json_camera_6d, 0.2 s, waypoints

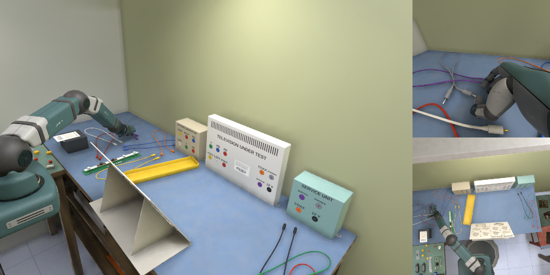R -492 -13 1600, -47 43 77, 77 -24 60, 12, tips 17 28 106, 17 66 108, 6 43 74. Base. Camera 720, 5 -90 -43
{"arm": {"position": [-0.492, -0.013, 1.600], "rotation": [-0.442, -0.872, 0.213, 0.765, -0.242, 0.597], "gripper": 0.012, "thumb": [0.017, 0.028, 0.106], "index": [0.017, 0.066, 0.108], "middle": [0.006, 0.043, 0.074]}, "base": [0.000, 0.000, 0.000]}

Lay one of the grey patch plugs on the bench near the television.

{"arm": {"position": [-0.492, -0.014, 1.601], "rotation": [-0.444, -0.870, 0.214, 0.764, -0.243, 0.597], "gripper": 0.012, "thumb": [0.017, 0.028, 0.106], "index": [0.017, 0.066, 0.108], "middle": [0.006, 0.043, 0.074]}, "base": [0.000, 0.000, 0.000]}
